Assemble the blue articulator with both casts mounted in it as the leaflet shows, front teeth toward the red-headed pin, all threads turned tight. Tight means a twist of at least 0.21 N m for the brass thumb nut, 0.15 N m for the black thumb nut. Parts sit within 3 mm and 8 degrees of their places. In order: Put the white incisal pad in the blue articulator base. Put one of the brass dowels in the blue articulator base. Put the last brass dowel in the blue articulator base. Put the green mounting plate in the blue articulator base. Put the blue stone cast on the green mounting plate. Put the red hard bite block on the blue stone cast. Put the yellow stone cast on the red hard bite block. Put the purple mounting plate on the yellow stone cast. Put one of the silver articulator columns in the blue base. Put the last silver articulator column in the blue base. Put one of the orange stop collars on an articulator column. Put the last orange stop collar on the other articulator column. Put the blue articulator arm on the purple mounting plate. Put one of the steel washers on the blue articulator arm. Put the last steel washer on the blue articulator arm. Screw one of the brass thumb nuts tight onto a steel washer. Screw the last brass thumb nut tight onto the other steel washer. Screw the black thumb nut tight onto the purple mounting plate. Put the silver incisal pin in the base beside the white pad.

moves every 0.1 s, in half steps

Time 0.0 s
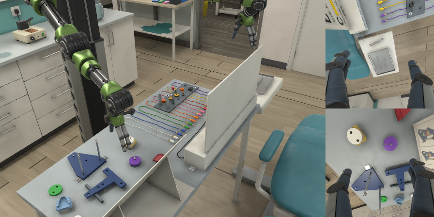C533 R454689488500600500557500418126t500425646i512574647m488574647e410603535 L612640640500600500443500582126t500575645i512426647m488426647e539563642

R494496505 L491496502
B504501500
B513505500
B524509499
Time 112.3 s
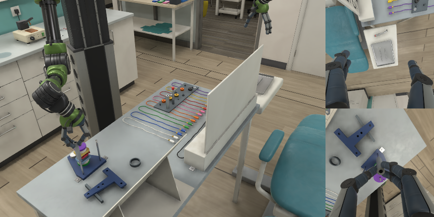C533 R416677466493600496404492474006t500487644i512511646m488510646e382629547 L630625644499600500435499576126t500575645i512426647m488426647e557550639

R496542501
R496562501
R497568500
R498572501
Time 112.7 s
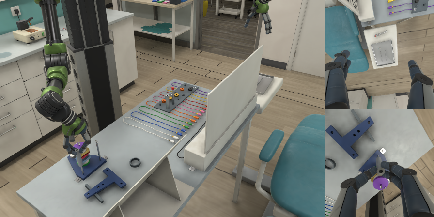C533 R416688466493600496404492474006t500487644i512511646m488510646e382630548 L630625644499600500435499576126t500575645i512426647m488426647e557550639

R498572501
R498564501
R497552500
R497530500
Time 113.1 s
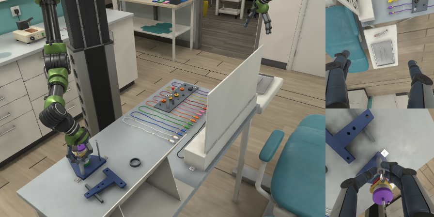C533 R416699466493600496404492474006t500487644i512511646m488510646e382629547 L630625644499600500435499576126t500575645i512426647m488426647e557550639

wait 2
Rt500507498i500493497m500492497
hold
Rt500505499i500495498m500494498
Rt500502499i500498499m500498499
Rt500500499i500501500m500501500
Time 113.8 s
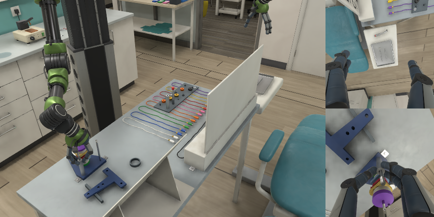C533 R416700466493600496404492474008t500486645i512511646m488511646e382629547 L630625644499600500435499576126t500575645i512426647m488426647e557550639

Rt500498499i500502500m500502500
R497498503t500497500i500503500m500503500
R497480503t500496500i500504500m500504500
R497458503t500495501i500508500m500507500
R497436500i500506500
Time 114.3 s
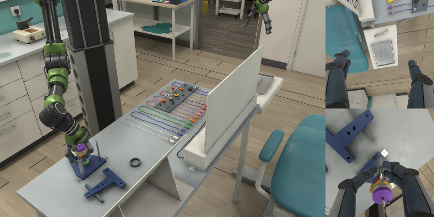C533 R416697466493600496404492474016t500482645i512516646m488515646e382630547 L630625644499600500435499576126t500575645i512426647m488426647e557550639

R500426503t500497500i500505500m500505500
R506434513t500498500
R518448530502500499500
R536468556
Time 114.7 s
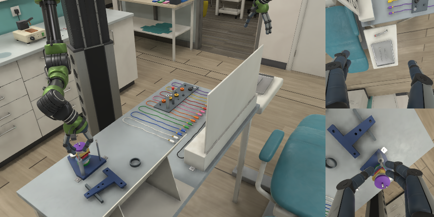C533 R418685468493600496404492474024t500479645i512520646m488520646e382631550 L630625644499600500435499576126t500575645i512426647m488426647e557550639

R552480579
R568490603
R577496616
R582500625502500499500
